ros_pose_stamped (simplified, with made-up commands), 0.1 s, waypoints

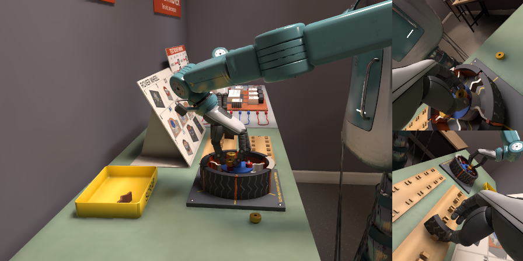R 494 -357 93, 0 0 -100, 1 100 0, 24, tips 15 27 125, 24 66 125, 7 66 125. L 450 78 78, 0 -2 -100, 100 -4 0, 17, tips 17 -31 124, 24 -63 126, 7 -63 125. Base. Camera 421 888 387, 13 -95 -27, -99 -13 -2
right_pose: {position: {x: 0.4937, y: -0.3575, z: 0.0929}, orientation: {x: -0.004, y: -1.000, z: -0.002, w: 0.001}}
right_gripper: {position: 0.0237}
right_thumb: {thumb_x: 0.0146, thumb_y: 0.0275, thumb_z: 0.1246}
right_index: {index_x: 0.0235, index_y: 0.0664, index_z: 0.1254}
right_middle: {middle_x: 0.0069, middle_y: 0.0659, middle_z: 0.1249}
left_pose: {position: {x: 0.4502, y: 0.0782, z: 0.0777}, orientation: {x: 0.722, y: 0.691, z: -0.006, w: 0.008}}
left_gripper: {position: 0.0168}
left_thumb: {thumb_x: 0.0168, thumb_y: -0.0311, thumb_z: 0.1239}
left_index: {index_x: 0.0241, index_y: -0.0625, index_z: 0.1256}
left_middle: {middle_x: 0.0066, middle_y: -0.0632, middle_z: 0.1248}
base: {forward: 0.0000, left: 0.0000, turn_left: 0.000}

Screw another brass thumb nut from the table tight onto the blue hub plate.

right_pose: {position: {x: 0.4938, y: -0.3574, z: 0.0932}, orientation: {x: -0.004, y: -1.000, z: -0.002, w: 0.001}}
right_gripper: {position: 0.0236}
right_thumb: {thumb_x: 0.0147, thumb_y: 0.0276, thumb_z: 0.1246}
right_index: {index_x: 0.0235, index_y: 0.0667, index_z: 0.1254}
right_middle: {middle_x: 0.0069, middle_y: 0.0658, middle_z: 0.1250}
left_pose: {position: {x: 0.4489, y: 0.0772, z: 0.0780}, orientation: {x: 0.815, y: 0.579, z: -0.001, w: 0.003}}
left_gripper: {position: 0.0025}
left_thumb: {thumb_x: 0.0148, thumb_y: -0.0450, thumb_z: 0.1199}
left_index: {index_x: 0.0227, index_y: -0.0547, index_z: 0.1233}
left_middle: {middle_x: 0.0064, middle_y: -0.0580, middle_z: 0.1222}
base: {forward: 0.0002, left: -0.0002, turn_left: 0.000}
